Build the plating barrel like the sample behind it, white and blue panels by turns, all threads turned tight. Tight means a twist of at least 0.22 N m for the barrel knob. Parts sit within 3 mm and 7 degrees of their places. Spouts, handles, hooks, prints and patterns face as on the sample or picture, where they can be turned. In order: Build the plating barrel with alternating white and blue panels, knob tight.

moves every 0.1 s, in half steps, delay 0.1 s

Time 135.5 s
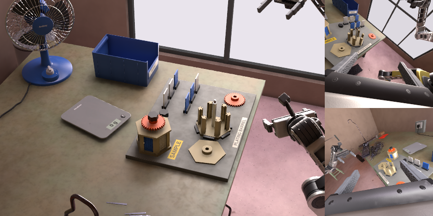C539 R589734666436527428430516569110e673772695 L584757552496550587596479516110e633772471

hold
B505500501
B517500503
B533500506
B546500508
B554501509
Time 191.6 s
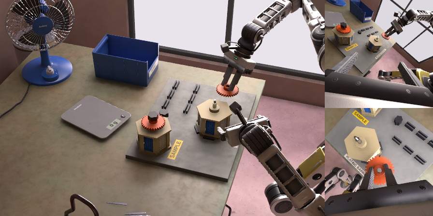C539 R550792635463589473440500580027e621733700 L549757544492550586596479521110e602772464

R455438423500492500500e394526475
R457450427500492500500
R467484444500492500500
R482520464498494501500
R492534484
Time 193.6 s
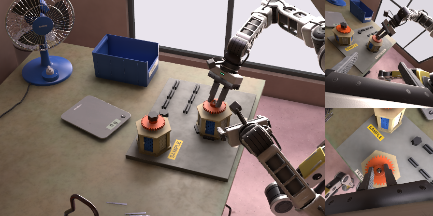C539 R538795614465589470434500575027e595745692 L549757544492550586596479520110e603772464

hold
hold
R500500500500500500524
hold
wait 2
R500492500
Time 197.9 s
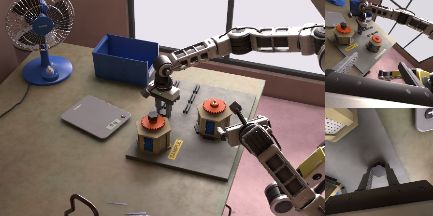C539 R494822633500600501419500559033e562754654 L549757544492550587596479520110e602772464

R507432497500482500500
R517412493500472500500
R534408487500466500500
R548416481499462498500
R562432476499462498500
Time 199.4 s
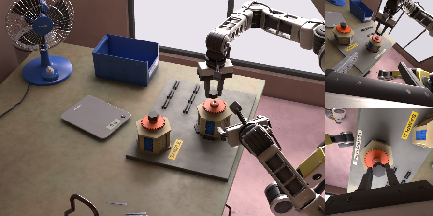C539 R538786616499600500403499478033e575741677 L549757544492550587596479520110e602772464

hold
hold
hold
R500510500
R500518500
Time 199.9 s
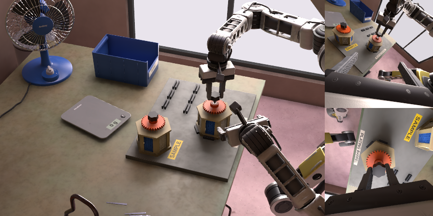C539 R538788615500600500403500475033e575742677 L549757544492550587596479520110e602772464

R500520500
R500518500500508500500
R500510500500542500500
R498508501500580500500e500498500
R498508501500602500500
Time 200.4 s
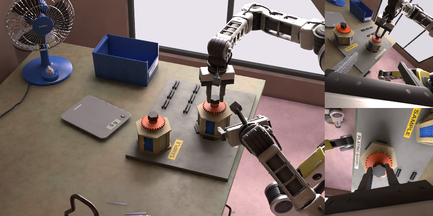C539 R539791615500600500400500495033e575743677 L550757544492550587596479520110e603772464

R498508501500610500500
R498508501500614500500
R500508500500614500500
R500506500500614500500
R500506500500614500500
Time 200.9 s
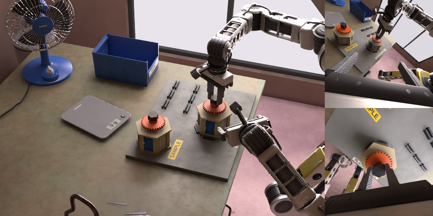C539 R539791615500600500442500582033e575744677 L550757544492550587596479520110e603772464

R500506500500614500500e500498500
R500506500500612500500
R500506500500612500500
R500506500500614500500
R500506500500614500500
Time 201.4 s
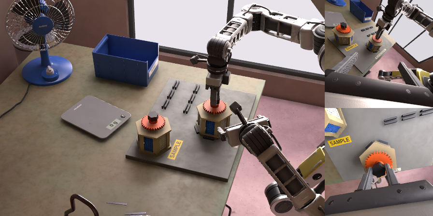C539 R539791615500600500540500591033e575744677 L549757544492550587596479521110e603772464

R500506500500612500500
R500506500500612500500
R500506500502612499500
R500506500502610499500e500502500
R500506500500598500500
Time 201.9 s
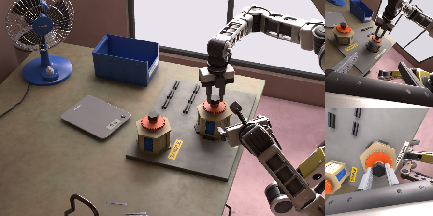C539 R539791615500600500599500513033e575745677 L549757544492550587596479520110e603772464

R500506500502562499500
hold
hold
hold
R498506501500500500514
hold
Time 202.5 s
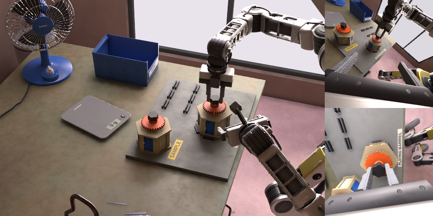C539 R539791615500600500597500477033e575746677 L550757544492550587596479520110e603772464

hold
hold
R502500499500478500500
R502500499500438500500
R500500500500406500500
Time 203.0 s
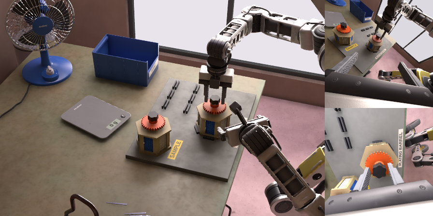C539 R538792615500600500598500483047e575746677 L549757544492550587596479521110e603772464

R500500500500392500500
R500500500500388500500e497490499
R500500500500386500500
R498498501500386500500
R500500500500388500500
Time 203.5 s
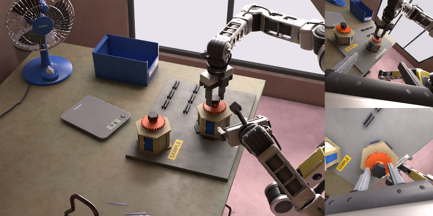C539 R539792615500600500571500571047e575745677 L549757544492550586596479521110e602772464

R499500498500388500500
R499500498500386500500
R500500500498386501500
R500500500498388501500
R500500500500388500500e501494502
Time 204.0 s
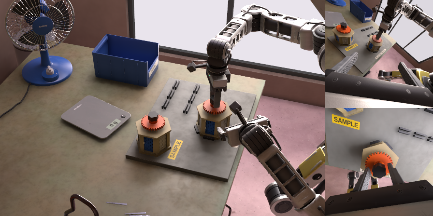C539 R538792615500600500474500597047e575745677 L549757544492550587596479520110e602772464

R500500500500386500500
R500500500500386500500
R501500502500388500500
R500500500500388500500
R500500500500388500500
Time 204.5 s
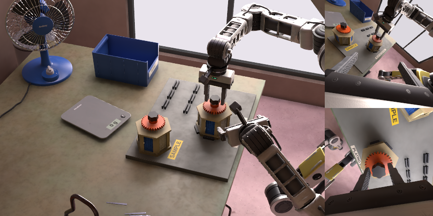C539 R539792615500600500404500527047e575744677 L549757544492550587596479520110e603772464

R500500500500386500500e501494502
R500500500500386500500
R500500500500388500500
R500500500500388500500
R500500500500386500500
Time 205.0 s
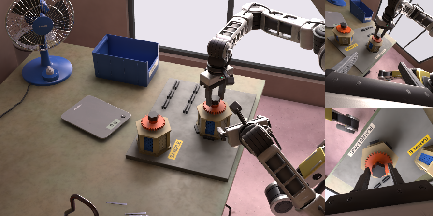C539 R539792615500600500428500431047e575743677 L549757544492550587596479520110e603772464

R500500500500386500500
R500500500500388500500
R500500500500388500500e497490497
R500500500502390499500
R500500500500394500500
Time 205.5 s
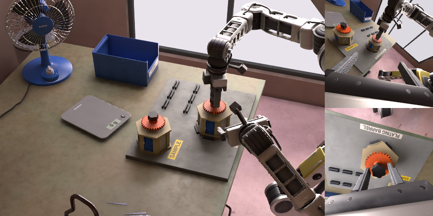C539 R539792615500600500524500403047e575742677 L549757544492550586596479521110e603772464

R500500500500418500500
R500500500500460500500
hold
hold
hold
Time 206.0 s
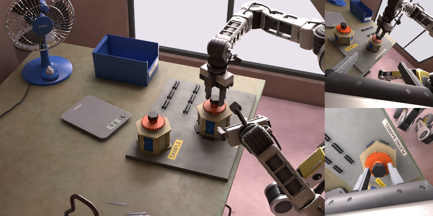C539 R538792615500600500572500431047e575742677 L549757544492550587596479521110e602773464

R500500500500500500460
R500500500500500500460
R500500500500500500460
R500500500500500500490
R500500500500524500490
R500500500500564500490
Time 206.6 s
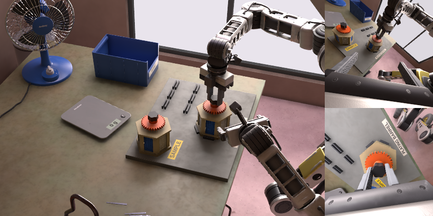C539 R539792615500600500572500431033e575742677 L549757544492550587596479520110e602773464

R500500500500594500500
R500500500500608500500
R500500500500612500500
R500500500500612500500
R500500500500612500500e500496500
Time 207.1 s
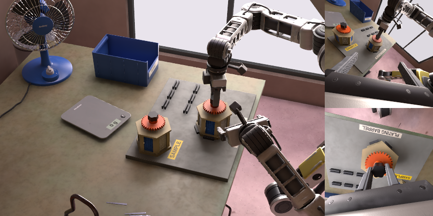C539 R538792615500600500500500400033e575743677 L549757544492550587596479520110e602773464

R500500500500614500500
R500500500500614500500
R500500500500614500500
R500500500500612500500
R499500498500612500500
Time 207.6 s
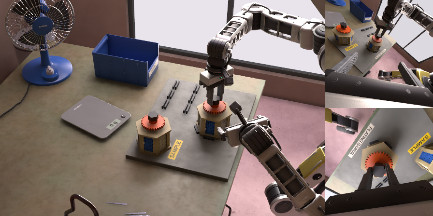C539 R539792615500600500413500450033e575743677 L549757544492550587596479520110e603772464

R499500498500614500500
R498500501500614500500e501494502
R498500501500614500500
R498500501500614500500
R498500501501612502500
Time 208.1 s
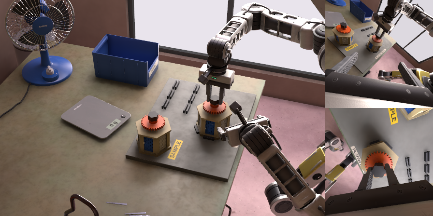C539 R539792615500600500413500549033e575743677 L549757544492550587596479521110e603772464

R500500500501612502500
R498500501501614502500
R498500501500614500500
R498500501500614500500
R498500501500614500500
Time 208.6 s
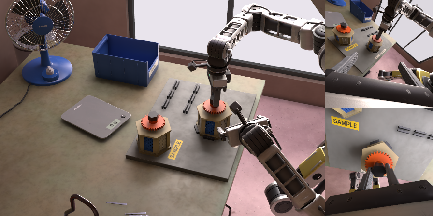C539 R539792615500600500498500600033e575745677 L549757544492550587596479521110e603772464

R498500501502612499500e497496497
R498500501502612499500
R498500501501614502500
R501500502501614502500
R500500500500610500500
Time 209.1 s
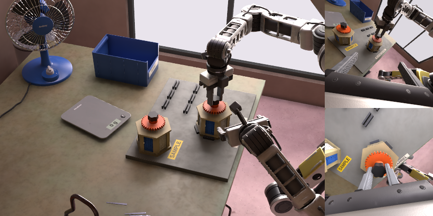C539 R539792615500600500585500552033e575745677 L549757544492550587596479521110e602772464

R500500500502606499500
R500498500502582499500
R501498502500540500500
hold
R500498500
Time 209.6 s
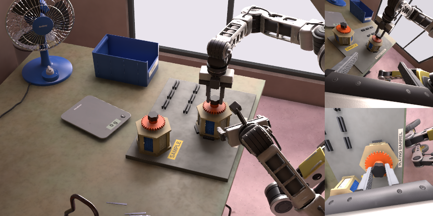C539 R539792615500600500597500477033e575746677 L549757544492550587596479520110e602772464

hold
R500498500500500500514
hold
hold
hold
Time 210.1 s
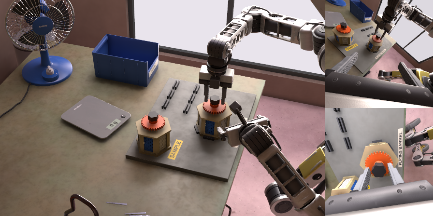C539 R538792615500600500597500477047e575746677 L549757544492550587596479520110e602772464

R500502500500478500500
R500500500500436500500
R500500500500404500500e501492502
R500500500500392500500
R500500500500388500500
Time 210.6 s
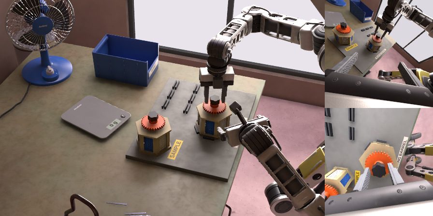C539 R538792615500600500599500517047e575745677 L549757544492550587596479520110e603772464

R500502500500388500500
R500500500500388500500
R500500500500386500500
R500500500500386500500
R500500500500388500500
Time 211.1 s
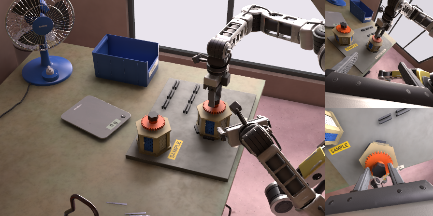C539 R538792615500600500536500593047e575745677 L549757544492550587596479520110e603772464

R500500500500388500500e497490499
R500500500500386500500
R500498500500386500500
R500500500500388500500
R500500500500388500500
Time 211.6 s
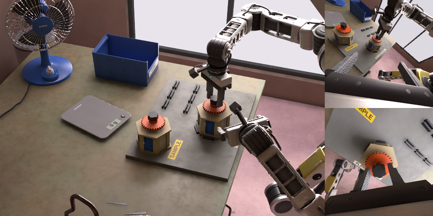C539 R539792615500600500437500578047e575744677 L549757544492550586596479521110e602773464

R500500500500386500500
R500500500500386500500
R500500500499388498500
R500500500499388498500e501492502
R500500500500386500500
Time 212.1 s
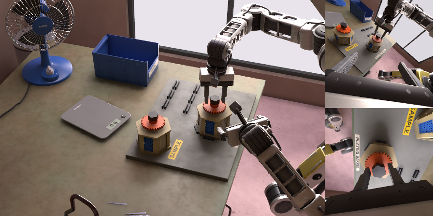C539 R539792615500600500401500485047e575744677 L549757544492550587596479520110e602773464

R500500500498386501500
R500500500500388500500
R500500500500388500500
R500500500500386500500
R500500500500386500500
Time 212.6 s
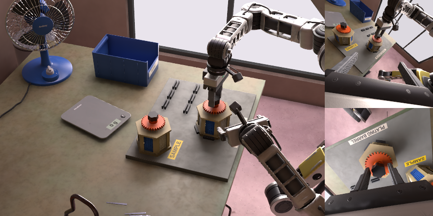C539 R538792615500600500463500407047e575743677 L549757544492550587596479520110e603772464

R500500500500388500500
R500500500500390500500e501494502
R500500500500394500500
R500500500500420500500
R500500500500460500500
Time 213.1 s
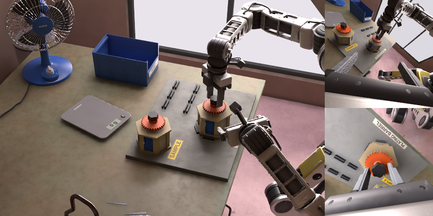C539 R538792615500600500560500420047e575742677 L549757544492550587596479520110e603772464

hold
hold
R500500500500500500460
R500500500500500500460
R500500500500500500467
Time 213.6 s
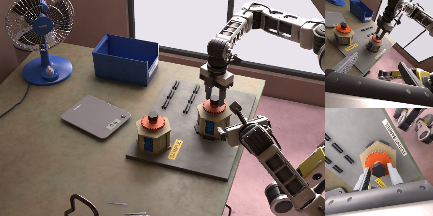C539 R538792615500600500573500432033e575742677 L549757544492550586596479521110e603772464

hold
R500500500500508500500
R500500500500544500500
R500500500500582500500
R500500500500604500500
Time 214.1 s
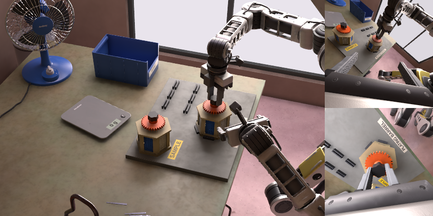C539 R538792615500600500557500418033e575742677 L549757544492550587596479520110e603772464

R500500500500610500500
R500500500500612500500e500498500
R500500500500614500500
R500500500500614500500
R500500500500612500500
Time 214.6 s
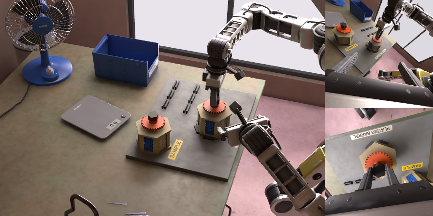C539 R538792615500600500459500409033e575743677 L549757544492550587596479520110e603772464

R500500500500612500500
R499500498500614500500e497494499
R499500498500614500500
R499500498500614500500
R500500500500614500500
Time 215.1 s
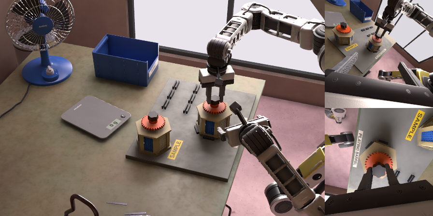C539 R539792615500600500401500489033e575743677 L549757544492550586596479521110e602773464

R500500500500614500500
R500500500500612500500
R500500500500612500500
R500500500500614500500
R500500500500614500500
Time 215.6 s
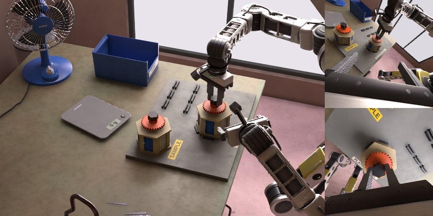C539 R539792615500600500440500580033e575744677 L549757544492550587596479521110e602773464

R498500501500614500500
R498500501500614500500e500496500
R498500501500614500500
R498500501501612502500
R498500501503612501500
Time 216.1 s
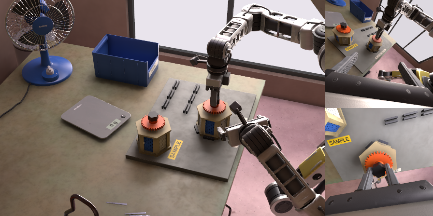C539 R539792615500600499539500592033e575744677 L549757544492550587596479520110e603772464

R498498501502614499500
R498498501500614500500
R500498500501612502500
R500498500503608501500e501498502
R500498500500598500500
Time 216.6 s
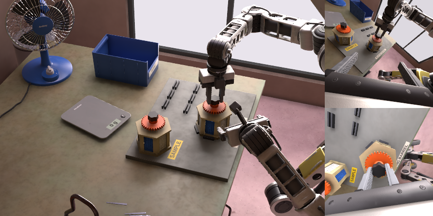C539 R539792615500600500599500513033e575746677 L549757544492550587596479520110e602772464

R500498500500562500500
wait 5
R502496499
hold
hold
hold
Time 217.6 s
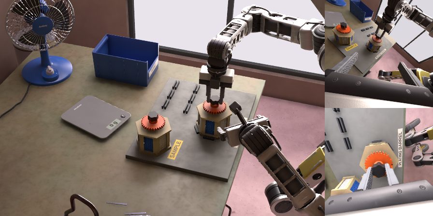C539 R539792615500600500597500477033e575746677 L549757544492550586596479521110e603772464

R500496500500500500514
hold
R500498500
hold
R500502500500478500500
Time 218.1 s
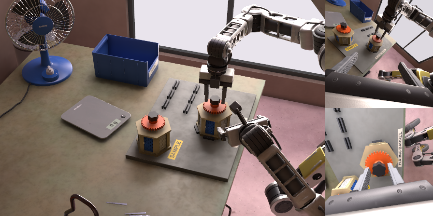C539 R539792615500600500597500477047e575745677 L549757544492550587596479520110e603772464

R500502500500438500500
R500500500500406500500
R500500500500392500500
R500500500500388500500
R500500500500386500500
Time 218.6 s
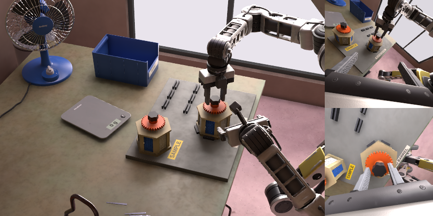C539 R539792615500600500589500545047e575745677 L549757544492550587596479520110e603772464

R500500500500386500500e497488499
R500500500500388500500
R501500502500388500500
R500500500500386500500
R500500500500386500500
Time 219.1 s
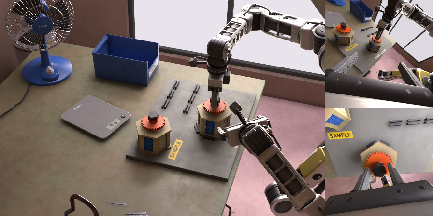C539 R539792615500600500506500600047e575744677 L549757544492550586596479521110e603772464

R500500500500388500500
R500500500500388500500
R500500500500386500500
R500500500500386500500
R500500500500388500500
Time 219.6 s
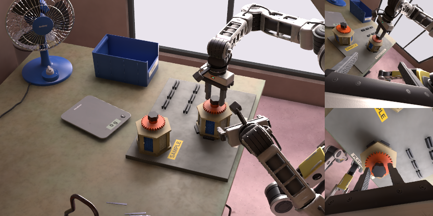C539 R539792615500600500416500555047e575744677 L549757544492550587596479520110e603772464

R500500500499388498500e501492504
R500500500499386498500
R500500500500386500500
R500500500500388500500
R500500500500388500500
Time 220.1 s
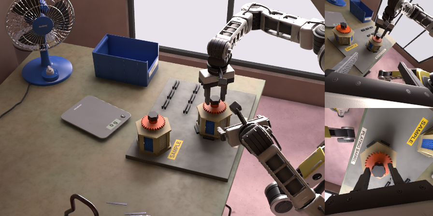C539 R539792615500600500410500456047e575743677 L549757544492550587596479520110e603772464

R500500500500386500500
R500500500499386498500
R500500500499388498500
R500500500500388500500e501494502
R500500500500386500500
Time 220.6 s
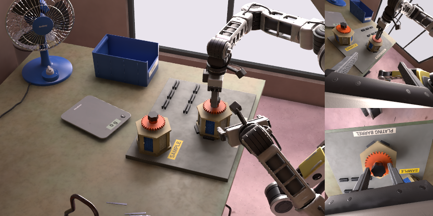C539 R539792615500600500493500400047e575743677 L549757544492550587596479520110e603772464

R500498500500390500500
R500500500500394500500
R500500500500420500500
R500500500500460500500
hold
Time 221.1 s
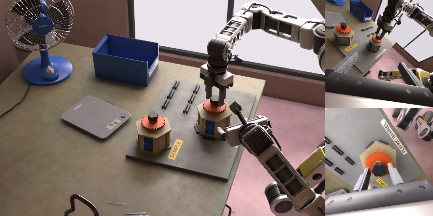C539 R539792615500600500571500430047e575742677 L549757544492550587596479520110e603772464

hold
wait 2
R500502500
hold
R500502500
hold
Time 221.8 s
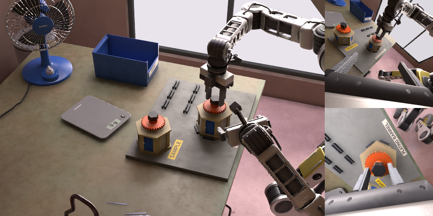C539 R539792615500600500572500431047e575742677 L549757544492550587596479520110e603772464

hold
R500500500500500500460
R500500500500500500460
R500500500500500500460
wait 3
R500500500500500500490
R500500500500500500490
R500500500500506500490
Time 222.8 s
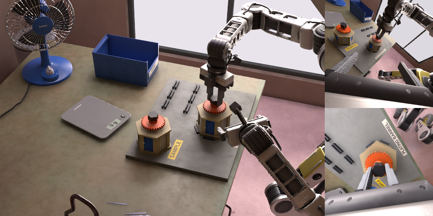C539 R539792615500600500572500431033e575743677 L549757544492550587596479520110e603772464

R500500500500542500500
R500500500500582500500
R500500500500604500500e501496502
R500500500500610500500
R500500500500612500500
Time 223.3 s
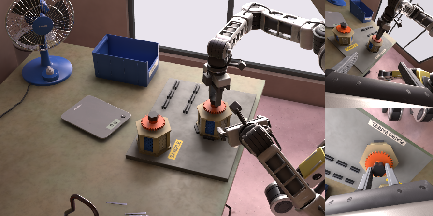C539 R539792615500600500530500405033e575742677 L549757544492550586596479520110e603772464

R500500500500614500500
R500500500500614500500
R502500499500612500500
R501500497500612500500
R499500498500614500500e501498502
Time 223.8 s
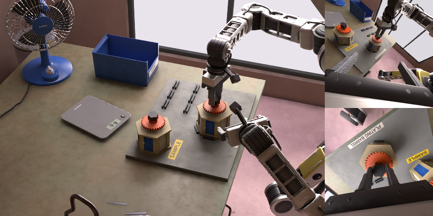C539 R539792615500600500433500425033e575743677 L549757544492550586596479520110e603772464

R499500498500614500500
R499500498500612500500
R499500498500612500500
R499500498500614500500
R499500498501614502500
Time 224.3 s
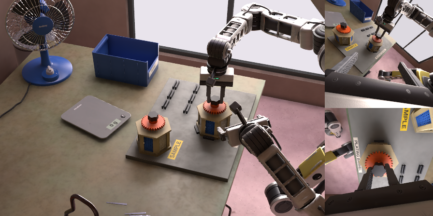C539 R539792615500600500402500520033e575744677 L549757544492550586596479520110e603772464

R497500499501614502500e501498502
R498500501500612500500
R498500501500612500500
R498500501501614502500
R498500501501614502500
